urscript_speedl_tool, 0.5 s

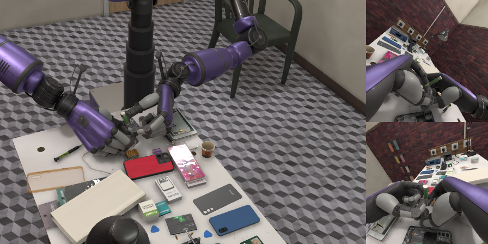R -97 1086 1211, 68 63 38, 48 0 -87, 1, tips 30 62 196, 31 102 198, 11 76 129, -17 70 116, -37 68 104. L -119 1035 1198, -83 27 -49, -51 0 86, 0, tips 29 -64 195, 31 -97 198, 12 -79 110, -18 -76 98, -39 -73 89. Camera 1126, 5 64 77, 100 -8 0

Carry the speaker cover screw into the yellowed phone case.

speedl(in_tool([0.000, 0.000, 0.000, 0.00, 0.00, 0.00]), a=5) # right
rq_move(255) # right
set_thumb([0.000, 0.000, 0.000]) # right
set_index([0.000, 0.000, 0.000]) # right
set_middle([0.000, 0.000, 0.000]) # right
set_ring([0.000, 0.000, 0.000]) # right
set_little([0.000, 0.000, 0.000]) # right
speedl(in_tool([0.019, 0.000, 0.008, 0.00, 0.00, 0.00]), a=5) # left
rq_move(254) # left
set_thumb([0.000, 0.000, 0.000]) # left
set_index([0.000, 0.000, 0.000]) # left
set_middle([0.000, 0.000, 0.000]) # left
set_ring([0.000, 0.000, 0.000]) # left
set_little([0.000, 0.000, 0.000]) # left
